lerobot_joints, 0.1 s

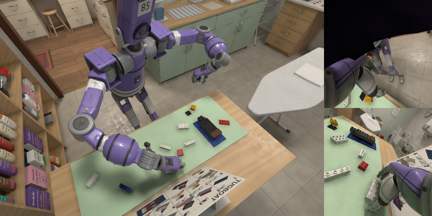R joints 106 55 -100 84 109 -41 -36, 561 -229 905, 0 0 -100, 60 80 0, 80, tips 15 -1 125, 23 94 125, 6 94 126, -10 40 66. L joints 97 73 -75 111 122 -100 -101, 330 281 1000, 0 0 -100, 79 61 0, 29, tips 16 -16 124, 15 -77 126, 7 -43 74, -10 -40 66. Torso joints 451. Base. Camera 733 -429 1729, -45 42 -79, 71 71 -3
{"right_j1.pos": 105.7, "right_j2.pos": 55.3, "right_j3.pos": -99.7, "right_j4.pos": 84.1, "right_j5.pos": 108.7, "right_j6.pos": -40.9, "right_j7.pos": -35.7, "right_grip.pos": 83, "right_thumb_x.pos": 14.9, "right_thumb_y.pos": -1.0, "right_thumb_z.pos": 124.7, "right_index_x.pos": 23.4, "right_index_y.pos": 93.6, "right_index_z.pos": 125.3, "right_middle_x.pos": 6.4, "right_middle_y.pos": 94.2, "right_middle_z.pos": 125.5, "right_ring_x.pos": -10.1, "right_ring_y.pos": 40.4, "right_ring_z.pos": 66.2, "left_j1.pos": 97.3, "left_j2.pos": 73.0, "left_j3.pos": -74.8, "left_j4.pos": 110.6, "left_j5.pos": 121.5, "left_j6.pos": -100.2, "left_j7.pos": -101.4, "left_grip.pos": 31, "left_thumb_x.pos": 15.6, "left_thumb_y.pos": -16.0, "left_thumb_z.pos": 124.4, "left_index_x.pos": 15.2, "left_index_y.pos": -77.5, "left_index_z.pos": 125.7, "left_middle_x.pos": 6.7, "left_middle_y.pos": -43.3, "left_middle_z.pos": 73.6, "left_ring_x.pos": -10.2, "left_ring_y.pos": -40.3, "left_ring_z.pos": 65.7, "t1.pos": 451.1, "forward.pos": 0.0, "left.pos": 0.0, "turn_left.pos": 0.0}

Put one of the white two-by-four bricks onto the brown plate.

{"right_j1.pos": 103.6, "right_j2.pos": 54.6, "right_j3.pos": -99.4, "right_j4.pos": 82.9, "right_j5.pos": 108.7, "right_j6.pos": -39.6, "right_j7.pos": -36.9, "right_grip.pos": 76, "right_thumb_x.pos": 14.9, "right_thumb_y.pos": 1.3, "right_thumb_z.pos": 124.8, "right_index_x.pos": 23.4, "right_index_y.pos": 88.6, "right_index_z.pos": 125.3, "right_middle_x.pos": 6.4, "right_middle_y.pos": 89.2, "right_middle_z.pos": 125.5, "right_ring_x.pos": -9.3, "right_ring_y.pos": 40.4, "right_ring_z.pos": 66.3, "left_j1.pos": 97.4, "left_j2.pos": 73.1, "left_j3.pos": -74.7, "left_j4.pos": 110.7, "left_j5.pos": 121.6, "left_j6.pos": -100.2, "left_j7.pos": -101.4, "left_grip.pos": 31, "left_thumb_x.pos": 15.7, "left_thumb_y.pos": -15.3, "left_thumb_z.pos": 124.4, "left_index_x.pos": 15.2, "left_index_y.pos": -76.9, "left_index_z.pos": 125.6, "left_middle_x.pos": 6.7, "left_middle_y.pos": -43.3, "left_middle_z.pos": 73.7, "left_ring_x.pos": -10.2, "left_ring_y.pos": -40.3, "left_ring_z.pos": 65.8, "t1.pos": 451.2, "forward.pos": 0.1, "left.pos": 0.0, "turn_left.pos": 0.0}
